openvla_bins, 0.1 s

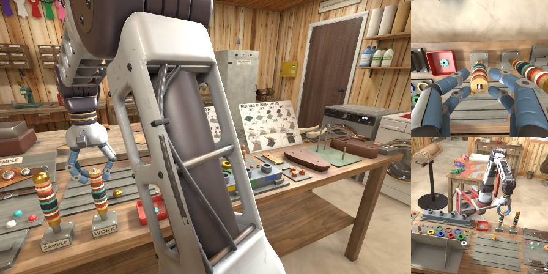R -310 104 556, 0 95 33, -92 13 -38, 32, tips 19 -24 146, 18 24 146, -18 24 146, -18 -24 146. Base. Camera 468, 0 -95 -33

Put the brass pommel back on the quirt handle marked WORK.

127 117 129 128 128 128 66 128 128 128 128 128 128 128 128 128 128 128 128 128 128 128
